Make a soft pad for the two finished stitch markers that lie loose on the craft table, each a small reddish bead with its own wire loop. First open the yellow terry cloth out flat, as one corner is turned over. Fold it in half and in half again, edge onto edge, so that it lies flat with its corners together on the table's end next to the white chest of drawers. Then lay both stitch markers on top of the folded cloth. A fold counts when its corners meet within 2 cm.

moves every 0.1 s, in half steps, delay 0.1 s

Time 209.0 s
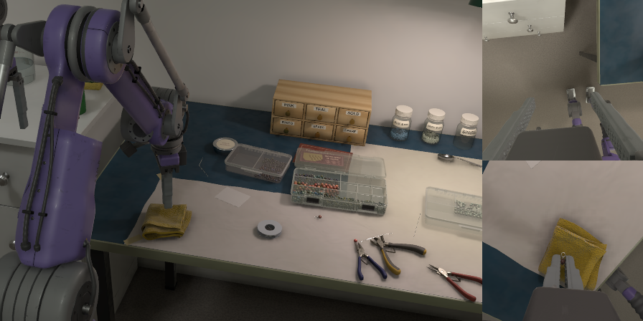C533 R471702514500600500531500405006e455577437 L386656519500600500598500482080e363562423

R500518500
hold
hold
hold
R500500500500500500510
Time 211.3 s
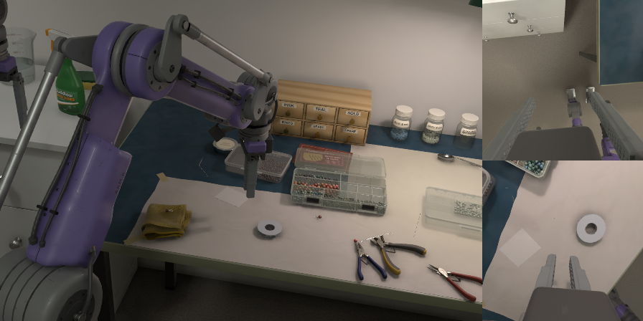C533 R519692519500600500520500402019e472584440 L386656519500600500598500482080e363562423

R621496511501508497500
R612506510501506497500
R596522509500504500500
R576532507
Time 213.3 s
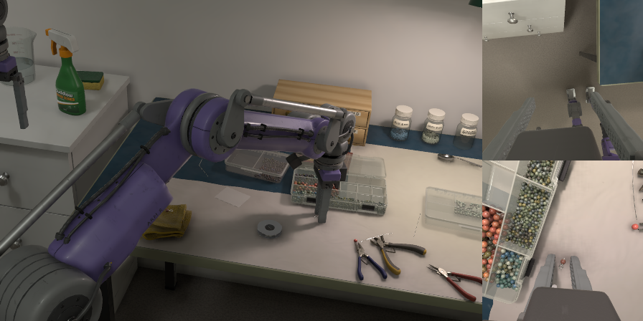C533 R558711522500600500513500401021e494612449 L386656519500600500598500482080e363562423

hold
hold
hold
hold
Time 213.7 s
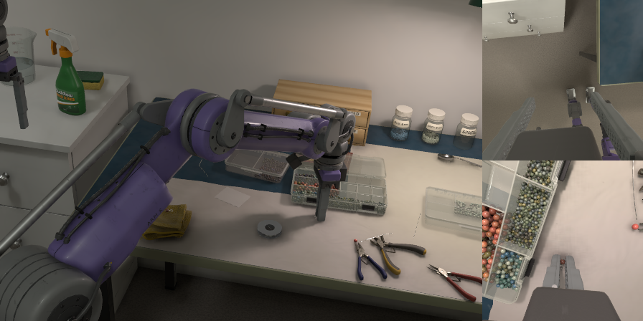C533 R558711522500600500513500401007e494612449 L386656519500600500598500482080e363562423

R500500500500500500497
hold
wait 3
R500474500
R495450498
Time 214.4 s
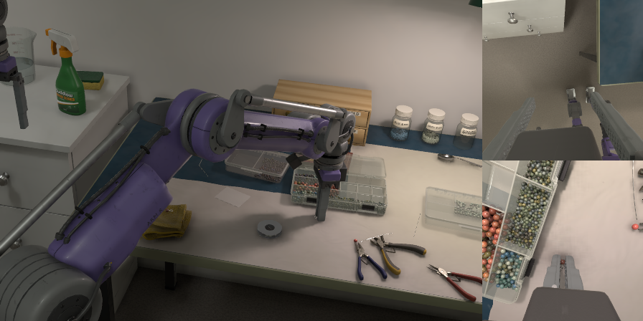C533 R558711522500600500513500401006e494612449 L386656519500600500598500482080e363562423

R469436494
R439436491
R407456485
R385484480
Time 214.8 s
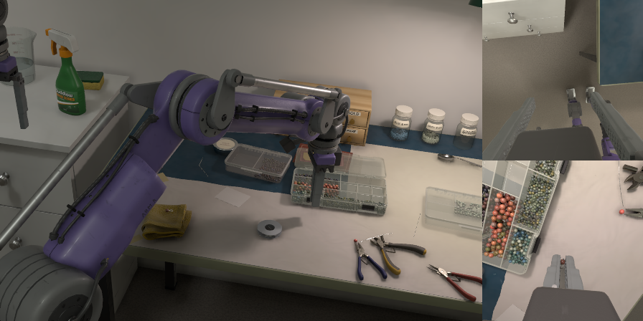C533 R552698521500600500513500401006e489601446 L386656519500600500598500482080e363562423

R376496477
R374496478
R374496478
R376496477
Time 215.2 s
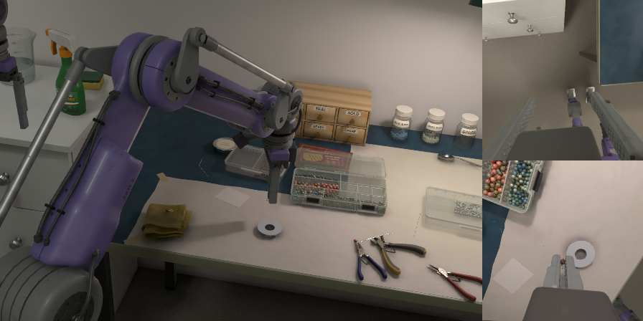C533 R526696516501600500513500401006e475586441 L386656519500600500598500482080e363562423

R376494477501500502500
R374494478
R374496478
R376498479
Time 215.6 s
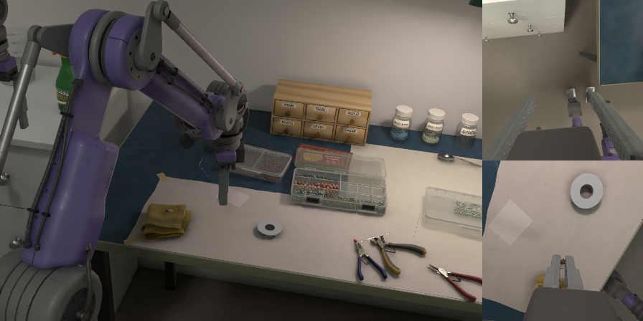C533 R498695511500600501513501401006e463576434 L386656519500600500598500482080e363562423

R388502481
R407510483
R443530491
R476548496
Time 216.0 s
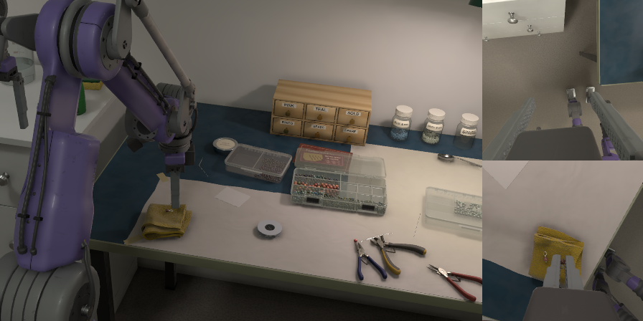C533 R474695507501600501513501401006e455572430 L386656519500600500598500482080e363562423

R496546500
R501534502
R500518500
hold
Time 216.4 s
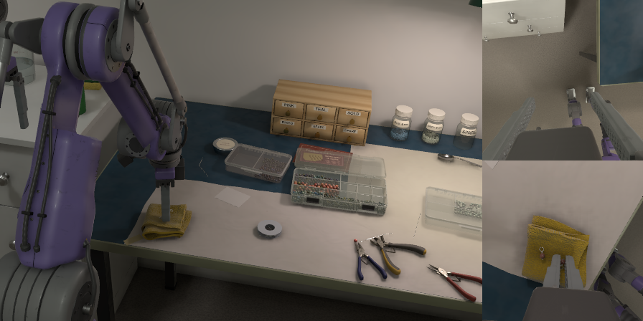C533 R471704507500600501513501401006e455575435 L386656519500600500598500482080e363562423

hold
hold
R500500500500498500510
hold
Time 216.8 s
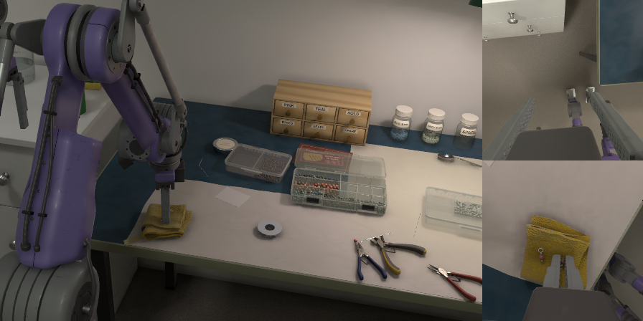C533 R471705507500600500513500401006e456576436 L386656519500600500598500482080e363562423

hold
hold
R500488500
R500466500
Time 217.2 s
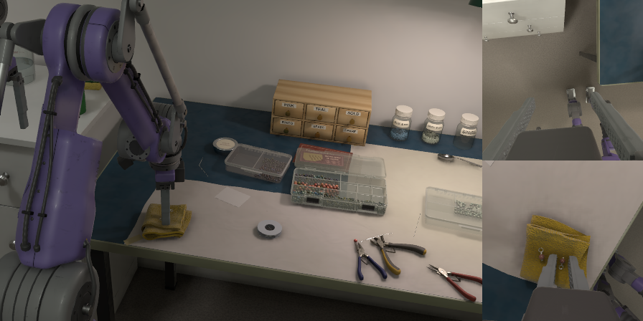C533 R471705507500600501514501401016e456576436 L386656519500600500598500482080e363562423

R501446497500500500517
R500434496
R499430494500502500524
R499428492
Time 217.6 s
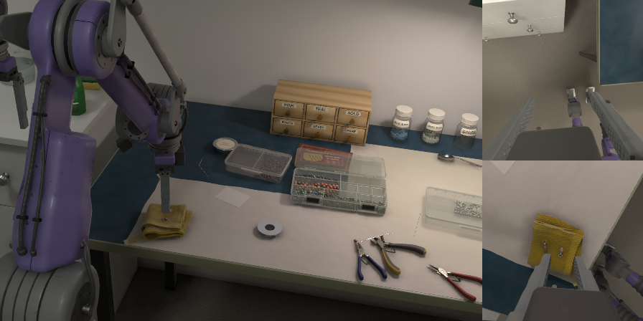C533 R471693506500600500514500401040e454571429 L386656519500600500598500482080e363562423

R499432492500500500523
R499440492
R499458494
R499482498
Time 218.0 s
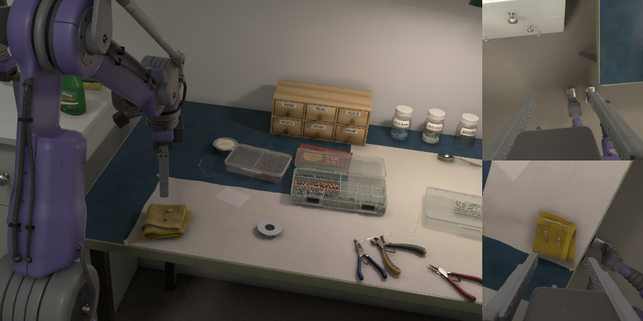C533 R471679504500600500514500401070e452566418 L386656519500600500598500482080e363562423

hold
hold
hold
hold
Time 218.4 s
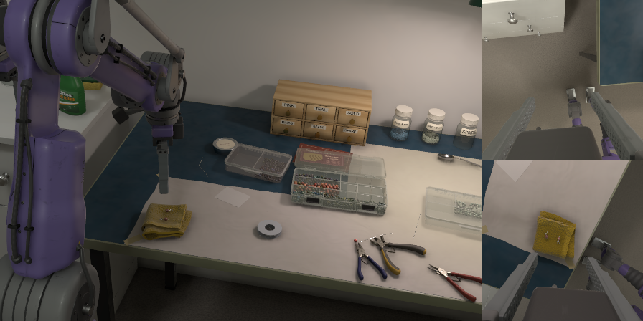C533 R470678504500600500514500401070e452565417 L386656519500600500598500482080e363562423

hold
hold
hold
hold
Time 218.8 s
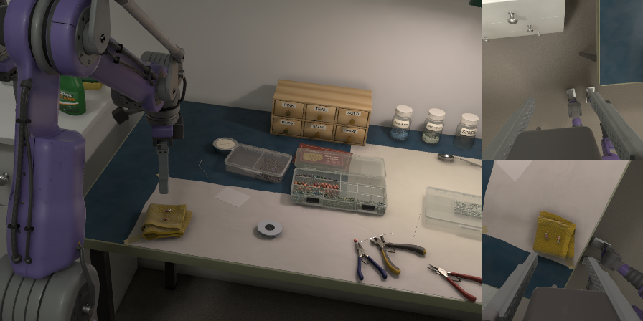C533 R470678504500600500514500401070e452566417 L386656519500600500598500482080e363562423

hold
hold
hold
hold
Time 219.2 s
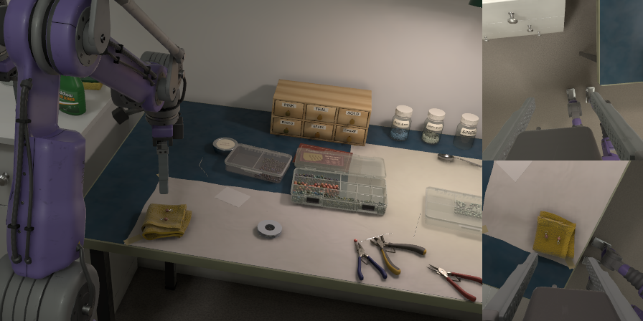C533 R470678504500600500514500401070e452566417 L386656519500600500598500482080e363562423

done
